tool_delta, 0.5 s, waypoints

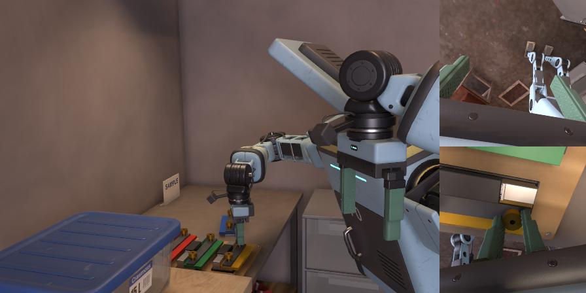R 46 530 1323, 0 100 1, -7 -1 100, 23. L 213 225 632, 1 100 -1, -21 1 98, 110. Base. Camera 589, -1 17 98, 100 3 0

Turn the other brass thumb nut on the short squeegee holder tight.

R501500501499501626494 L500500500 B500500500
